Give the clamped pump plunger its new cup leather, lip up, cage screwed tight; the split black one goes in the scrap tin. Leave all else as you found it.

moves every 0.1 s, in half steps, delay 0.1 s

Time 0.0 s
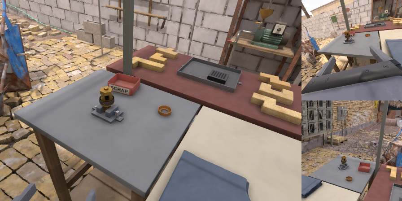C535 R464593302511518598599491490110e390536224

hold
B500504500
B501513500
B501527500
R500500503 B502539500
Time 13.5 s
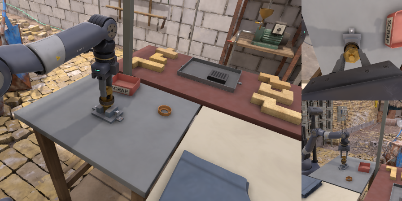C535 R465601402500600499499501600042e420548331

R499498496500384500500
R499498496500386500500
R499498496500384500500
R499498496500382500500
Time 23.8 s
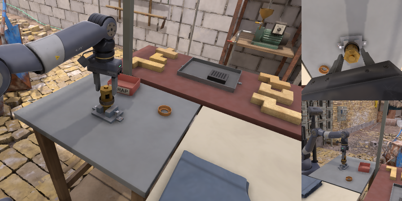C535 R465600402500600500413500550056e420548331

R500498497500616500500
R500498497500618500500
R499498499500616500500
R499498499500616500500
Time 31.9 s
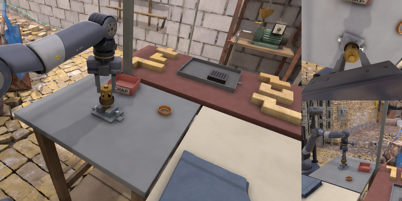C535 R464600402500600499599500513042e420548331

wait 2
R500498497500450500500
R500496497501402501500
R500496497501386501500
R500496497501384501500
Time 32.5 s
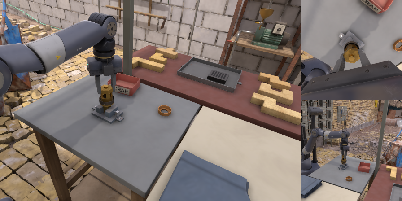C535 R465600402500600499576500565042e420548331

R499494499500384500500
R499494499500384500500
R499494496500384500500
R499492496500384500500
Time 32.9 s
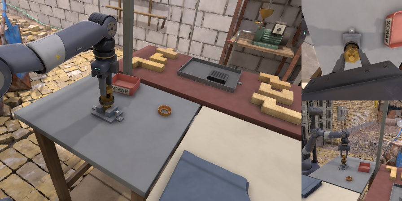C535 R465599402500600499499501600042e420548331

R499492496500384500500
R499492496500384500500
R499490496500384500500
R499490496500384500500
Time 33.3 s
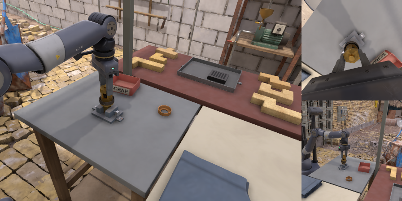C535 R465599402501600500423501564042e420548331

R499490496500384500500
R499490496500384500500
R499490496500382500500
R500490494500382500500
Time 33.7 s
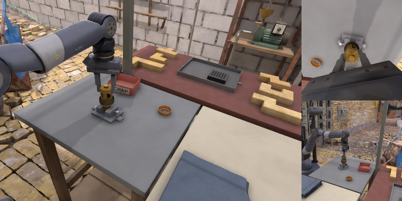C535 R464599403501600500402501482042e420548331

R500490494500384500500
R500490494500384500500
R502490496500384500500
R502490496500384500500
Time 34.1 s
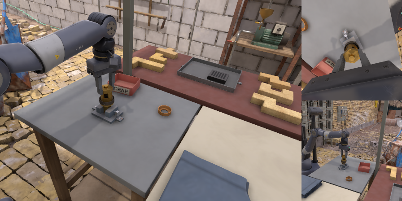C535 R464599402500600500451500413042e420548331

R500490497500386500500
R499498499500384500500
R499498499500382500500
R500496497501390499500
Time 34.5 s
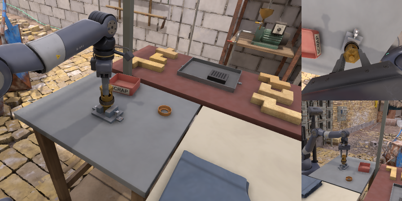C535 R465598402500600500535500406042e420548331

R500496497501432499500
R497496497500476500500
hold
hold
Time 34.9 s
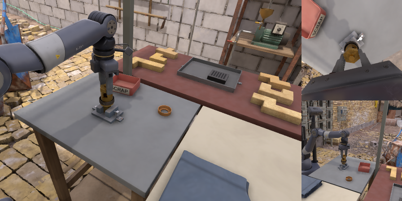C535 R464598402500600500561500421042e420548331

R500474497
R499452499
R486442505
R469446513
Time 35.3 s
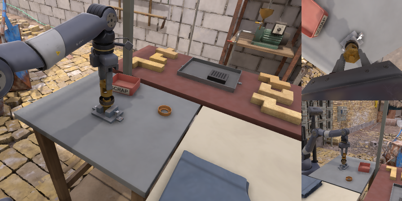C535 R463591403500600500561500421042e420549332

R453464523
R441486531
R434498535
R433504534
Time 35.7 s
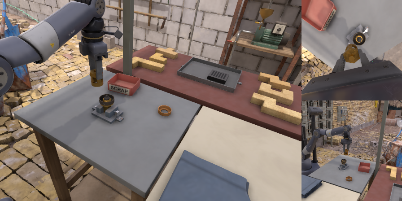C535 R451587410500600500561500421042e416550336

R440518530
R450534526
R464552518
R481564507
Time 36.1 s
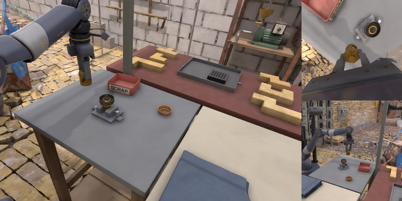C535 R441595416500600500561500421042e411550338

R493570501
R499570499
R500566497
R500558497
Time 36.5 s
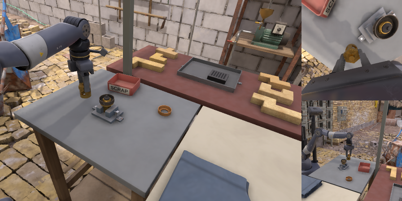C535 R440610416500600500561500421042e411549337

R500542497
R500528497
R500512497
R499504499500500500522
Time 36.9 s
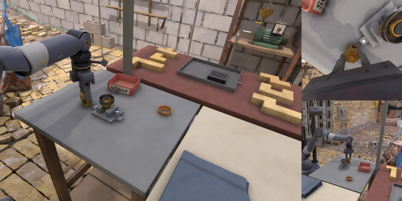C535 R440618416500600500561500421042e411549337

hold
hold
R500500497
hold
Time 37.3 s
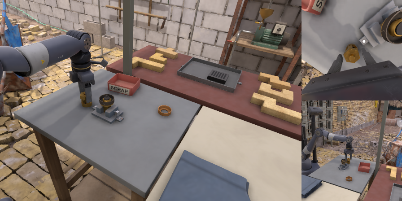C535 R440618416500600500561500421064e411549337

hold
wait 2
R499474499
R500448497
R507422493504498496500
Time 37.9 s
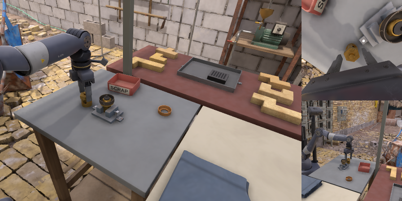C535 R440613416500600500561500421064e411549337

R519412485510498490507
R545424468522496476500
R573452452533494460508
R587472444539494451500
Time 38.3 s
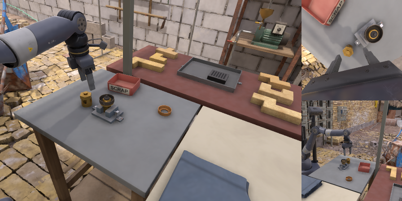C535 R449598410517597515563501423076e407541323

R585484444539494451500
R562500457529494464500
R534512475517496478500
R517514489
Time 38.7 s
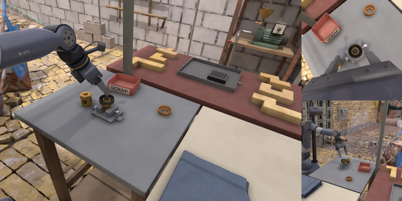C535 R463598402540584537567501426076e402534306

R506506494502500496503
hold
hold
hold
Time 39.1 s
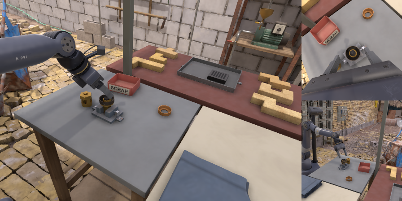C535 R463598401542583537567500426079e401534305

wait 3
R503512500500500500496
R507526504500500500491
R511536506
R511538506
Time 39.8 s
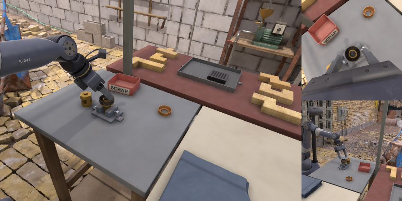C535 R465603402541583537567500426070e403535308

R507534504
R504522502501500499480
R503510500
R503504500
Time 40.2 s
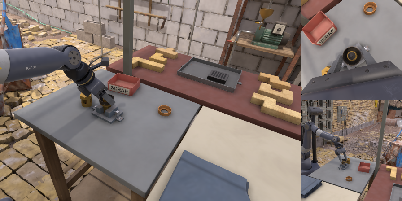C535 R466609403542583537567500426056e404536310

hold
hold
R500480497
R500456500499500501506
R503430509
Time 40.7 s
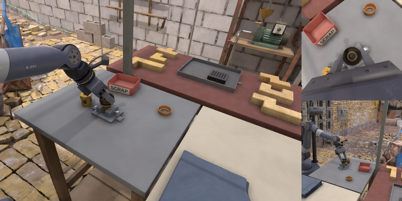C535 R466604403542583537567500426055e404535309

R505422520
R510444551501496501500
R518482582500494500500
R523508597501492499500
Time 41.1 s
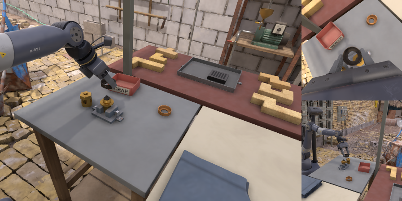C535 R468594414540583538568500427055e407538317

R522518595501492499500
R521520591503494500500
R519524590503494500500
R518528585501494499500
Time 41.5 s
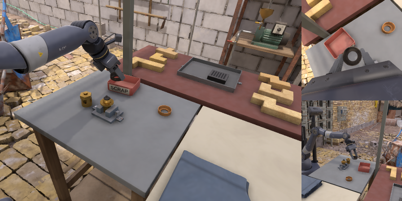C535 R473598435538583540572500431055e415549335

R518530580501494499500
R517530575501494499500
R516530568500494500500
R512526555500496500500
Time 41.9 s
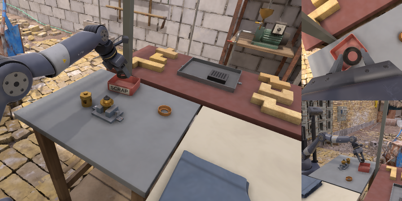C535 R476605452537583541575500434055e421564350

R509518538503496500500
R504506518
hold
hold
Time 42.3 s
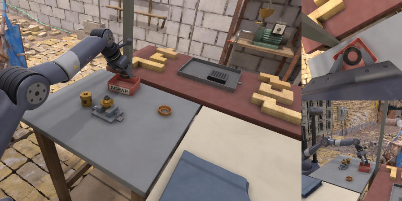C535 R477608457536583543576500435055e423571355

hold
R499520501
R497542506
R497556503
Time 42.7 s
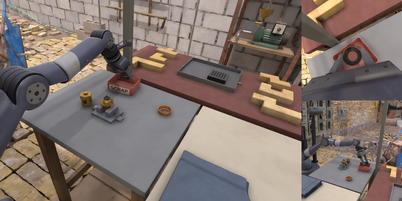C535 R477613458536583543576500435055e423571356

R499554499
R500542497
R499526499
R497514497
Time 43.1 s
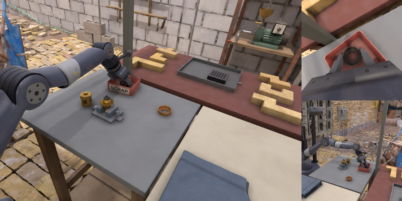C535 R477623458536583543576500435055e423571356

R497504497500500500510
R500500497500500500509
hold
hold
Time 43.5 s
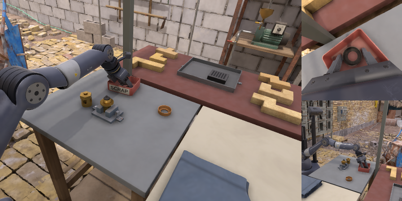C535 R477624458536583543576500435064e423571356

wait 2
R493474493
R489450486
R493424473
R504418460499504499503
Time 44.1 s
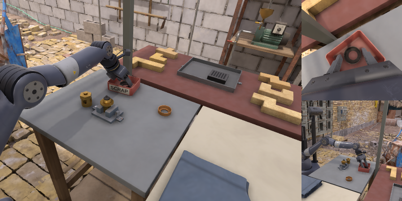C535 R476617456536583543576500435064e421567353

R532440441500510497500
R561478428503514497506
R577498421503516497500
R577504424502516496503
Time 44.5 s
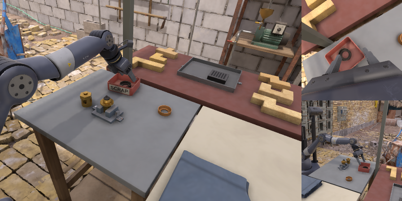C535 R485607444541582541571500429070e423558343

R579506424502516496500
R579506424504514496503
R578508422504514496500
R579506421504516496503
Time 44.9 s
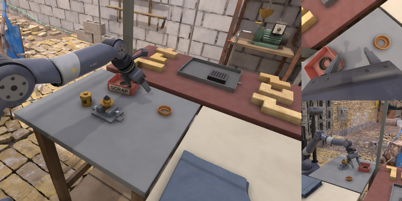C535 R502609428547580538563500422076e427554335

R578506422503516494500
R572508428503514494500
R552514447503510497500
R529520469501506499500
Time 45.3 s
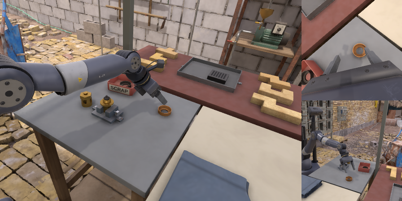C535 R519611412554577534554500416079e432553330

R510514487
R503504494
hold
hold
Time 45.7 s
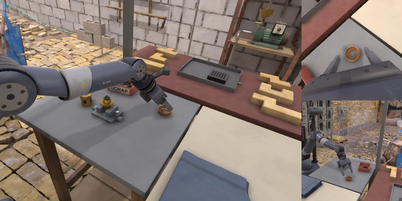C535 R521614410555577533552500415079e432553329

hold
R499498499
hold
R497498500
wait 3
R503512503501502499497
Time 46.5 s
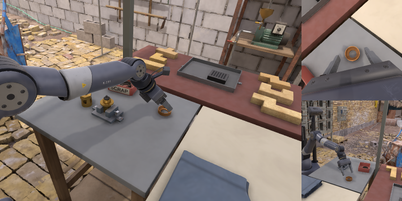C535 R521614410555577533552500415079e432553330

R507526507501502499492
R508536509500500500500
R510536510500500500497
R508532506
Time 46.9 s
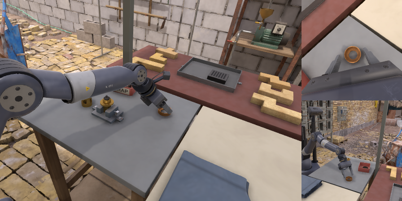C535 R523621412555577533552500414068e435557332

R506522503500500500482
R503510500
R501502499
hold
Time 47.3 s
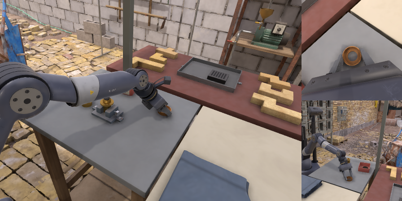C535 R524624413555577533552500414053e436558334

hold
hold
R499478499500500500496
R499452499
R499420499
